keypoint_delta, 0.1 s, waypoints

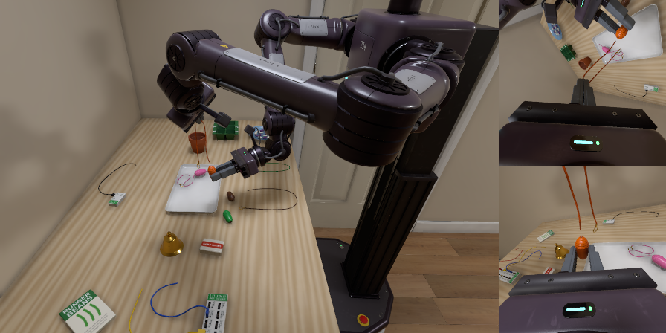R -91 475 648, -90 27 -33, -29 18 94, 22. L -124 298 653, -2 65 76, -59 61 -54, 0. Base. Camera 1404, 2 56 83, 100 -3 0

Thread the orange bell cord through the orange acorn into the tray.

R501501499493503521505495480 L501500499502498503497504498
